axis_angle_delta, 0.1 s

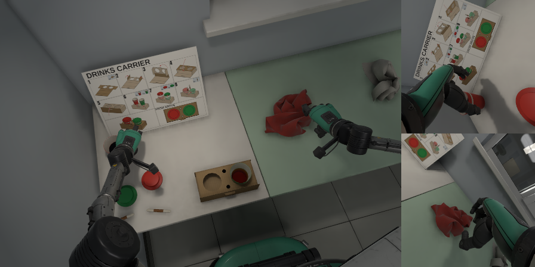R 528 -219 172, 27 -10 -96, 94 24 24, 31, tips 16 15 107, 16 78 108, 6 43 74, -10 40 66, -21 39 60. L 636 405 116, 23 28 -93, -87 48 -7, 88, tips 15 5 124, 23 -98 125, 6 -98 126, -10 -40 66, -21 -39 59. Base. Camera 189 211 1035, 42 -6 -90, -25 -97 -5

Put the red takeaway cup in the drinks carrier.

right position: 0.0 -0.1 0.0; gripper: 3.0; thumb: 0.0 0.0 0.0; index: 0.0 0.0 0.0; middle: 0.0 0.0 0.0; ring: 0.0 0.0 0.0; little: 0.0 0.0 0.0
left position: 2.9 5.1 -0.1; rotation: 0.08 -0.11 0.99 5.1; gripper: 8.8; thumb: 0.0 0.0 0.0; index: 0.0 0.0 0.0; middle: 0.0 0.0 0.0; ring: 0.0 0.0 -0.1; little: 0.0 0.0 0.0
base: 0.0 0.0 0.0
